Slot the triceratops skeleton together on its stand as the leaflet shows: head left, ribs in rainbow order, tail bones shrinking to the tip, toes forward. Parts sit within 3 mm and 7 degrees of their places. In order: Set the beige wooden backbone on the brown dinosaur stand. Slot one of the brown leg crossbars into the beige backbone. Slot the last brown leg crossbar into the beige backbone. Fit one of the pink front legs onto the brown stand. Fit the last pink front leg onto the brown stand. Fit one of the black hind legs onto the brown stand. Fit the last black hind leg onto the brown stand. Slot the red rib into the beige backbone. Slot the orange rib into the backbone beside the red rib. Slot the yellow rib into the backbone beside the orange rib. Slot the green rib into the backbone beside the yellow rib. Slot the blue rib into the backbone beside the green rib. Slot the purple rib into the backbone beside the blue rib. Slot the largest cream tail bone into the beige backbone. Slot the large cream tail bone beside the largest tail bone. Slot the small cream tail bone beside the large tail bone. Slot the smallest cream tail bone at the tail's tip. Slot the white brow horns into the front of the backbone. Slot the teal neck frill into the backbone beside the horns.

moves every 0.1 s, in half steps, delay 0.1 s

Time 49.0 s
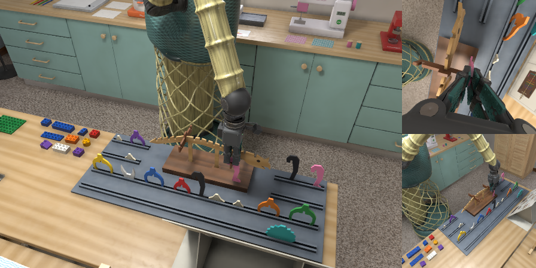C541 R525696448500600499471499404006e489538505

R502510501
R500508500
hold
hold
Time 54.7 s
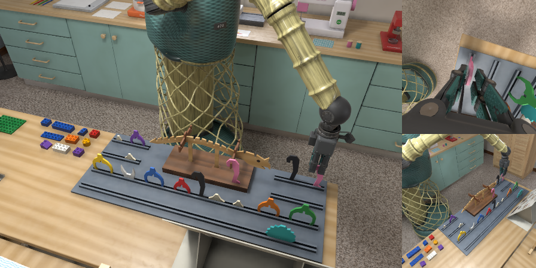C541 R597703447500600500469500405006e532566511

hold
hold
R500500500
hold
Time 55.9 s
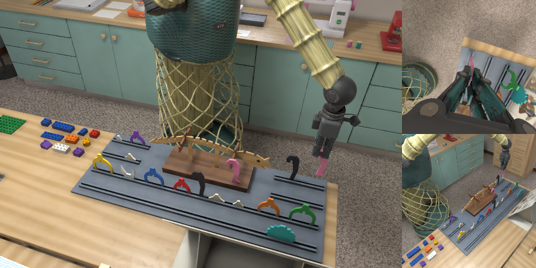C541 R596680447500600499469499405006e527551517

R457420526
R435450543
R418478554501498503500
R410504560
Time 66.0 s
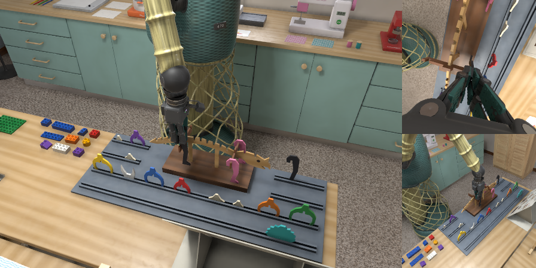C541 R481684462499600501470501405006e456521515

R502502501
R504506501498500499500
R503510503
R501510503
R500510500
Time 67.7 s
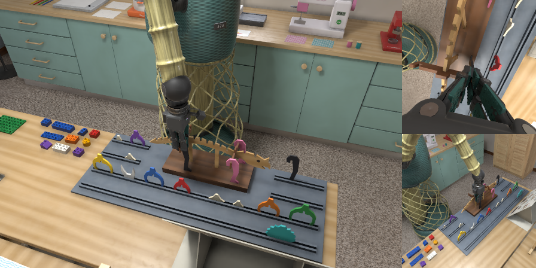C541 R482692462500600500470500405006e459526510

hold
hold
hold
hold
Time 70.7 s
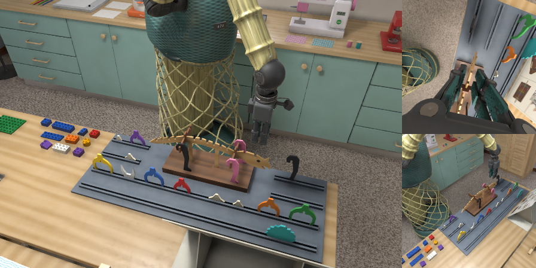C541 R553679456499600500469500405022e505532518

R596520492
R589526492
R566532493
R539540496
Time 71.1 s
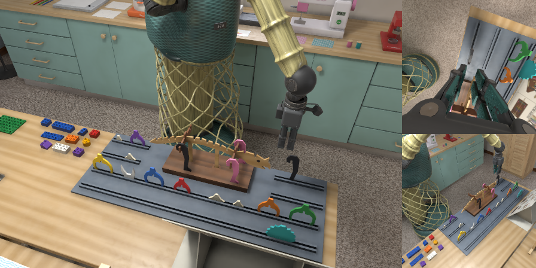C541 R573684454499600500469500405022e517542516

R519534500
R506520500
R500510500
hold
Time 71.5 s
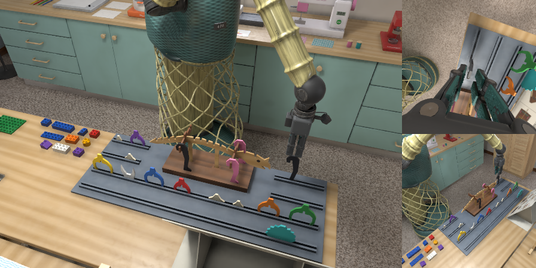C541 R577690454499600500469499405022e520546515

hold
R500500500
hold
hold
R498512499
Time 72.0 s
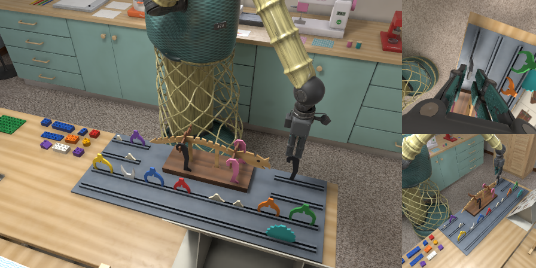C541 R577691454499600500469499405022e520546515

R497524497
R497532497
R498530499
R499522502
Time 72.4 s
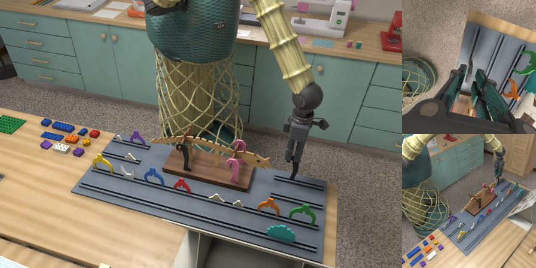C541 R577696453499600500470500405022e520549513

R500512500
hold
hold
R499500502500500500478
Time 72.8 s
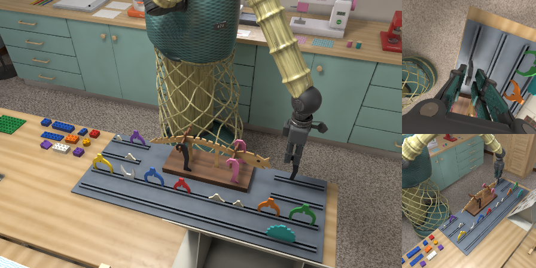C541 R577698453500600500470499405022e521551512

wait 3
R500500500
hold
hold
R500488500
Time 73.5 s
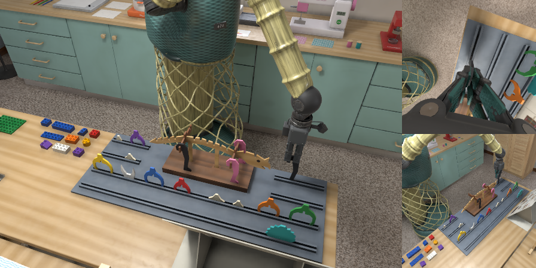C541 R577698453499600500470499405006e521551512

R500472500
R497444501
R494422504
R479408512
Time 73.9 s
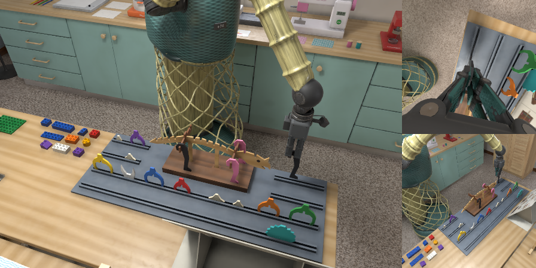C541 R576688453500600499469499405006e518544515

R461408521
R440420534
R424438544
R412452548
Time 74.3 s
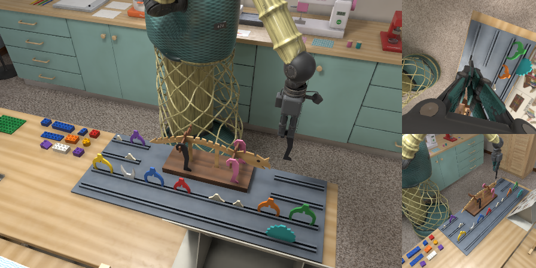C541 R564671460500600499469499405006e506528524

R409462551
R407470551
R405474550
R402478551e438452538
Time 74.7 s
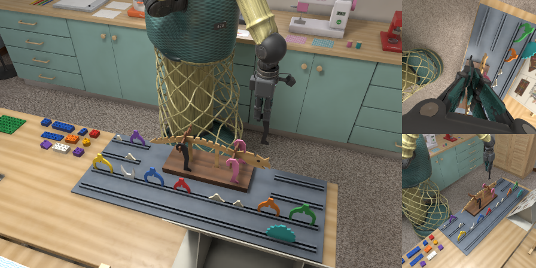C541 R544663471500600499469499405006e492515531

R402482551e440456539
R401486549e440462534
R402492547e437466531
R398502545e438474525
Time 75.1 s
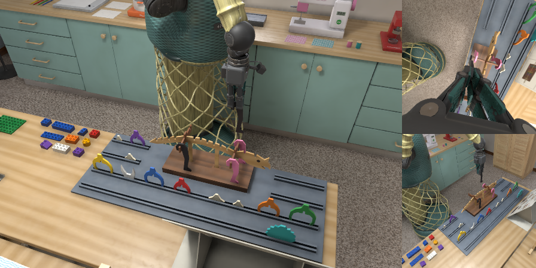C541 R525660480500600499469499405006e482508537

R398512539e445482517
R400530532e454494499
R406548521e467508478
R422566505e485522457
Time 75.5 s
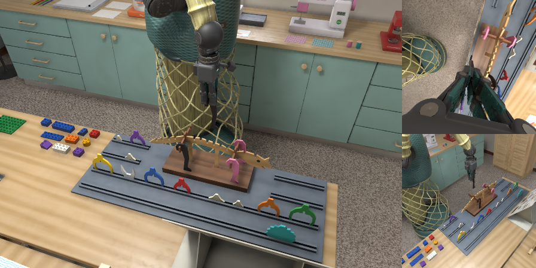C541 R501666488500600500469500405006e467505539

R437574493e496534444
R453568488e504536446
R467554491e507532456
R479536495e508522471
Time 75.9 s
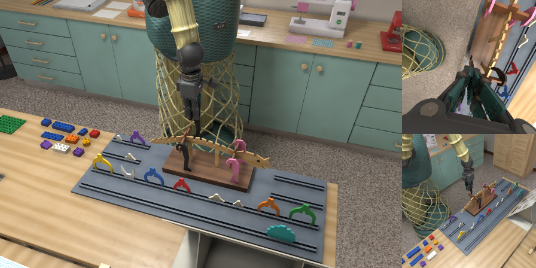C541 R491679487500600500469500405006e466510530

R488520498e505512485
R496508499e503506492
R498502499e501502496
R500500500e501500498
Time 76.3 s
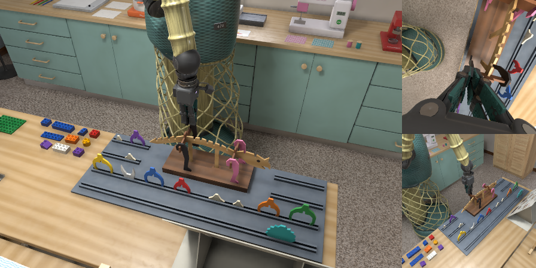C541 R488683486500600500469500405006e467514525

hold
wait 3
R502502501
R503506503
R503510503500502500500
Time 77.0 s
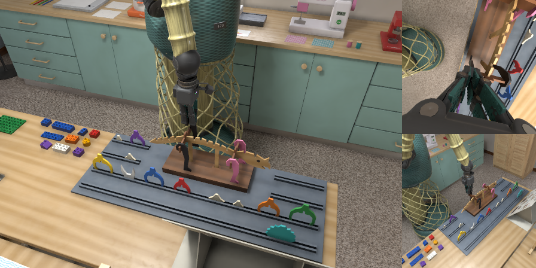C541 R489684486500600500469500405006e467514524

R504510501
R502510501
R500510500
R500510500
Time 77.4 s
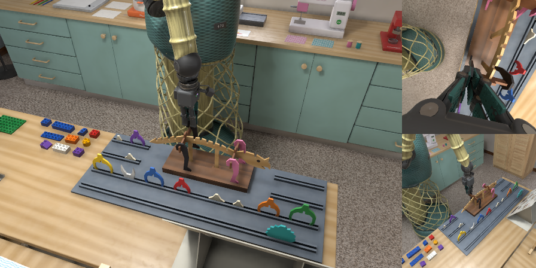C541 R489686486500600500468500405006e469516523

R500510500
R502510501
R502510501501500503500
R502510501501500504500
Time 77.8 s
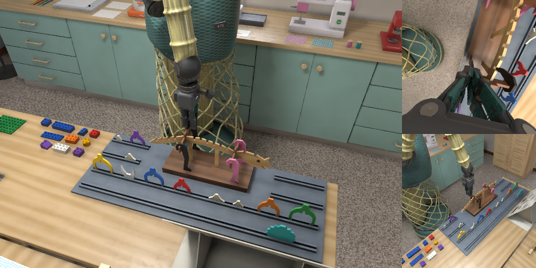C541 R489689486499600500468500405006e470517521

R502512501501500504500
R502510501
R500510500501500503500
R500508500
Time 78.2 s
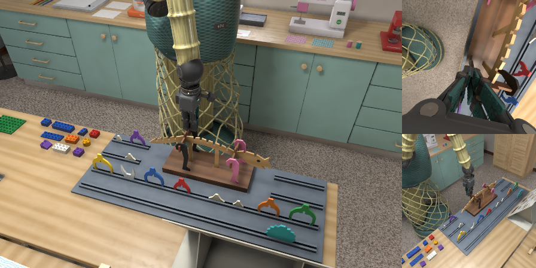C541 R489691486497600501468500405006e474519520

hold
hold
hold
hold
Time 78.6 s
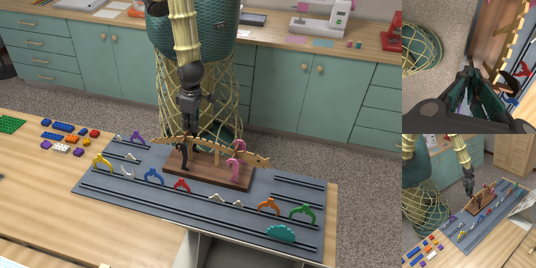C541 R489691486496600501468500405006e475519519

R500500500
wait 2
R500500500500500500510
R500500500500500500506
hold
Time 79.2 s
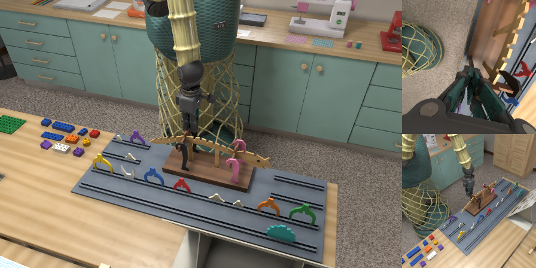C541 R489692486496600501469500405013e475519519

hold
hold
R502488501
R502474501
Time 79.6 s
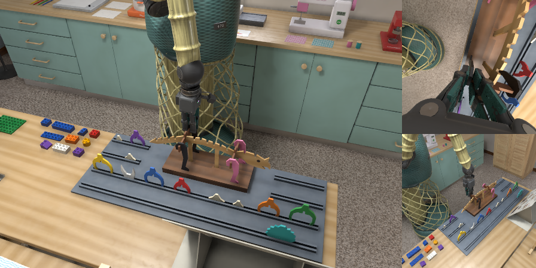C541 R489691486496600501468500405012e474519520

R502456501
R503440499
R498446480
R493462458
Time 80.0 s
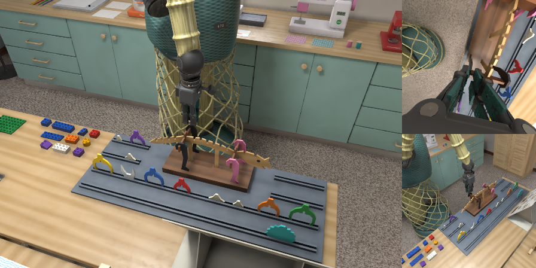C541 R490680485496600501468499405012e469512527

R489486427
R486502404
R484512393499500497500
R482516390499498497510
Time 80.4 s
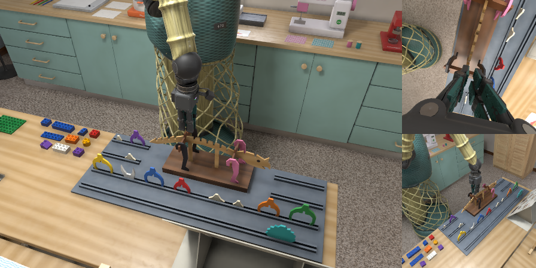C541 R487679469496600501469500405012e464515523

R484526393
R484538397498500499500
R489558416
R491572440497500497500
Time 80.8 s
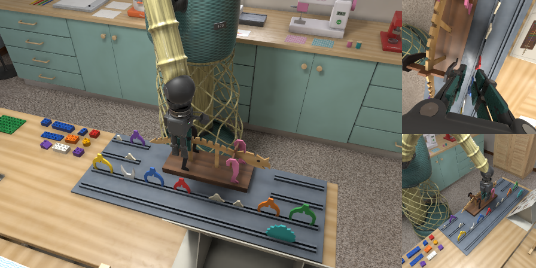C541 R483687444498600502469501405022e457531506

R496576467
R500568487
R503548499
R502528501
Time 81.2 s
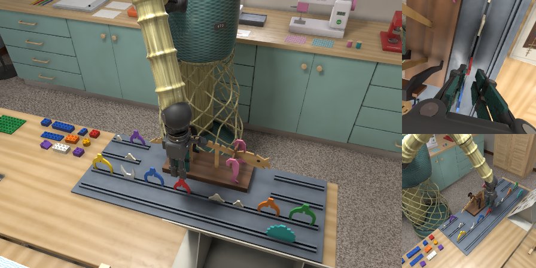C541 R483701439499600501469501405022e457540499

R501512503
R501506503
hold
hold
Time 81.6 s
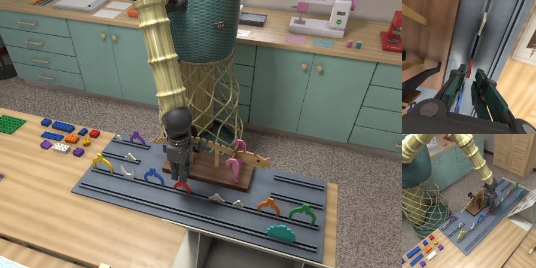C541 R483704440499600500469500405022e459543497

hold
R499514502
R499528502
R500536500
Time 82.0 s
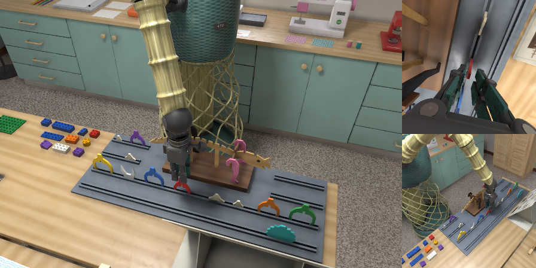C541 R483706440499600500469500405022e459543496

R502534501
R501526503
R501514503
R500504500
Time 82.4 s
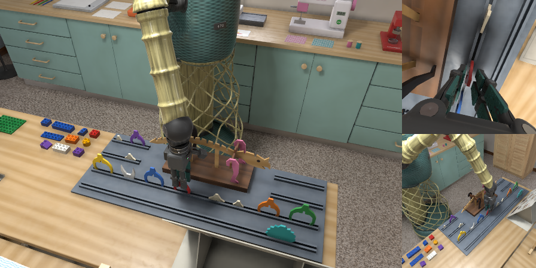C541 R483712440499600500469500405022e460549493

hold
R500500500501500498478
hold
hold
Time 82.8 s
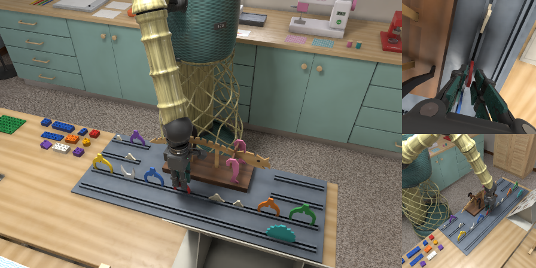C541 R483713440500600501469500405010e460549492

R501500503
hold
hold
R500500500
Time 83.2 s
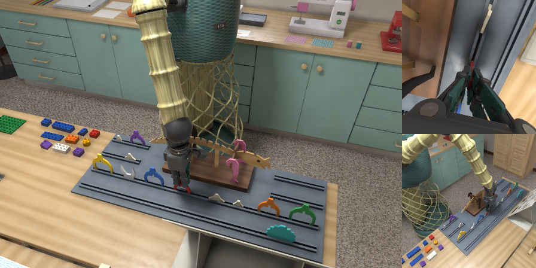C541 R483713440500600500469500405006e459549492

hold
hold
R500488500
R501474503
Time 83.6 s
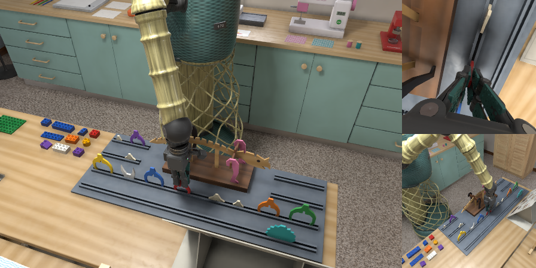C541 R483712440500600501469500405006e459549493

R507456504499510502500
R514446509499520502500
R523446514500528500500
R530450517500534500500
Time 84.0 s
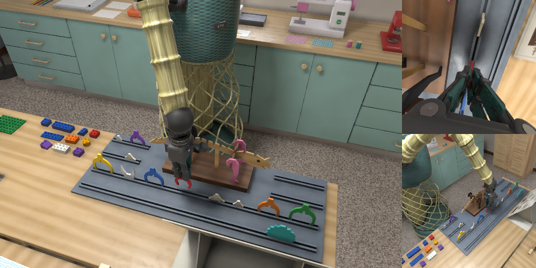C541 R485702441500600500457500410006e462540498

R531456519502536501500
R535458521502536501500
R537458521500536500500
R537458521500536500500
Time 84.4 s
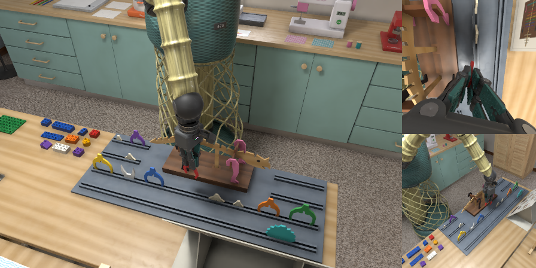C541 R493693445499600500434499425006e472532506

R535458521500536500500
R535460521500536500500
R537462523502536501500
R539460522503538499500
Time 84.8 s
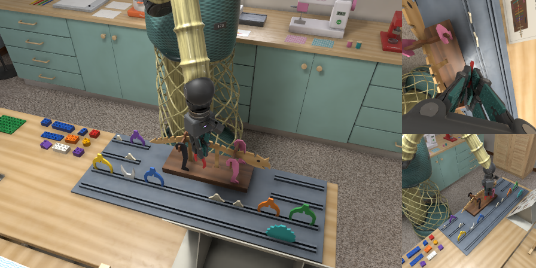C541 R500684450499600500416499445006e481526514

R539462522501538498500
R539462522500536500500
R538464524500534500500
R540466524502536501500
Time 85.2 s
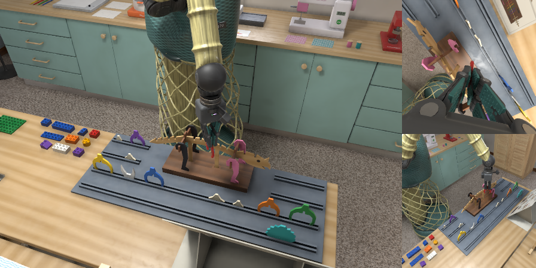C541 R509676455499600500404499470006e491520523

R542470525502536501500
R544476526500536500500
R542494525500536500500
R537512521500534500500
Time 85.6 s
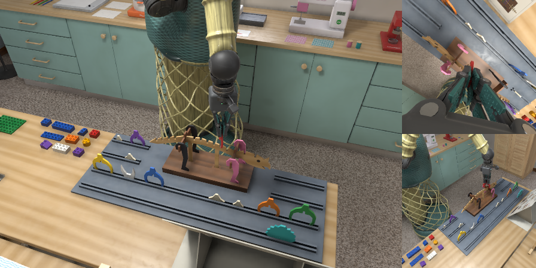C541 R517671459499600500400499494006e499518530

R527536513500534500500
R514550507501536498500
R505556504501534498500
R500550500500528500500
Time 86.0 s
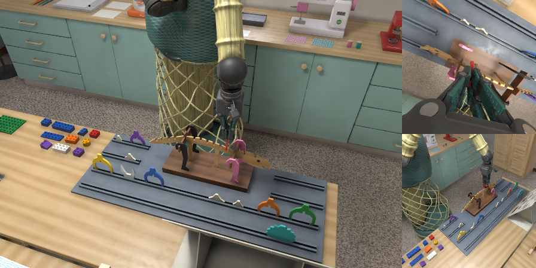C541 R522681462499600500403499524006e511524530

R499536502500516500500
R501520503500506500500
R500508500
R500504500
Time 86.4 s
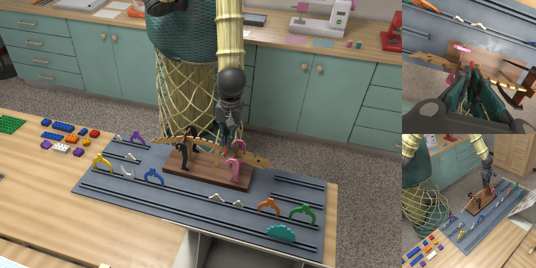C541 R522686462499600500405499531006e513528527

hold
hold
hold
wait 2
R500502500498502499500
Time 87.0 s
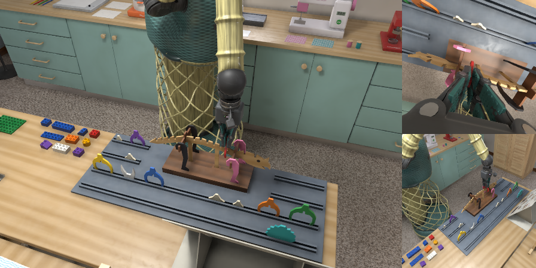C541 R522687462499600500405499531006e513528527

R500506500497502501500
R500508500497500501500
R502510501
R502510501
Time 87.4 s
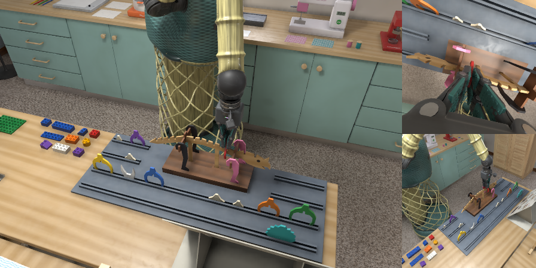C541 R522688462499600499405499531006e514529527

R500510500
R500508500
R500508500
R500508500
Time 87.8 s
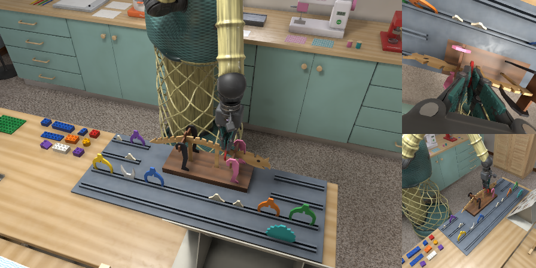C541 R522690462499600499405499531006e514530526

R500510500
R500510500
R499508502
R499508502
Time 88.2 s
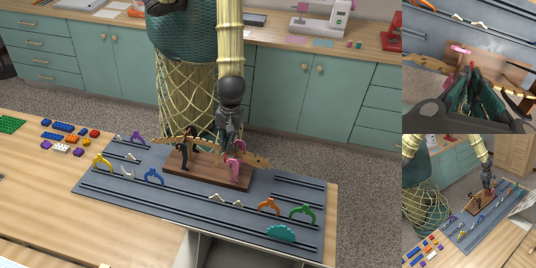C541 R522692462499600499405499531006e514531524

R500510500
R500508500
hold
hold
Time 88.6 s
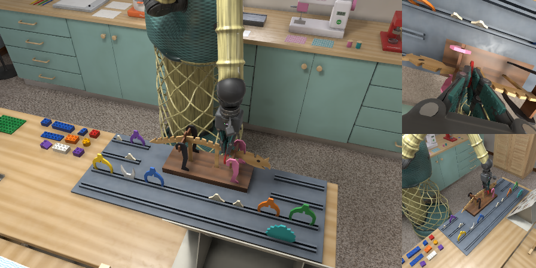C541 R522694462499600499405499531006e514532523

hold
R502500501500500500510
R502500501500500500504
R500496500
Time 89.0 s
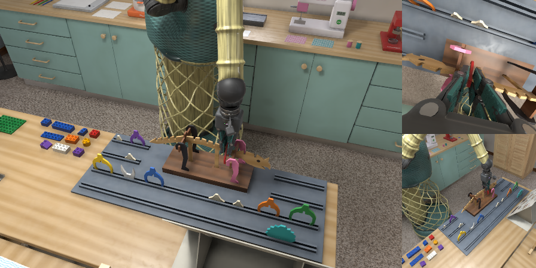C541 R522694462499600499405499531016e514532523

R499486502
R499470502
R502450501
R503440499500498500500
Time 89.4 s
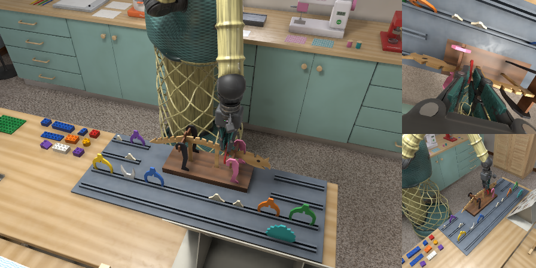C541 R522688462499600499405499531010e514528527

R507446492500490500500
R515462482500480500500e495488513
R521484469500472500500e496504492
R526500462500466500500
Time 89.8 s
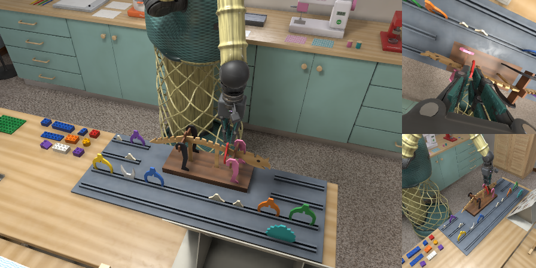C541 R524679459499600499402500521010e512525531

R529506459500464500500
R528510461500464500500
R528510461500464500500
R527512463498464499500
